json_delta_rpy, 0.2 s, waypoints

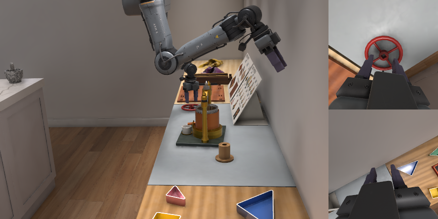R 530 -404 475, 52 -17 -84, -31 -95 0, 43. L 143 584 60, 0 0 -100, -82 -57 0, 55. Base. Camera 300 -1762 758, -14 94 -30, 99 13 -5

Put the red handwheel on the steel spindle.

{"right": {"position": {"x": 0.0, "y": 0.2, "z": 0.0}}, "left": {"position": {"x": -1.9, "y": 0.3, "z": -1.1}, "rotation": {"roll": -0.1, "pitch": 0.1, "yaw": -0.1}}, "base": {"forward": -0.1, "left": -0.1, "turn_left": 0.0}}
